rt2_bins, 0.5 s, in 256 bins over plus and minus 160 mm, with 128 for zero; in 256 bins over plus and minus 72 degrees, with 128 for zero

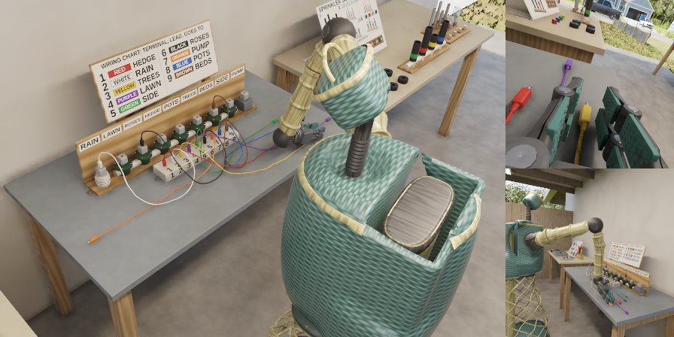R 491 -723 37, -19 -93 -30, -98 20 0, 28. Base. Camera -266 944 1355, 41 -64 -65, -82 -58 5

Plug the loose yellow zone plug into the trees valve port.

0 128 128 125 128 128 128 255 128 128 128
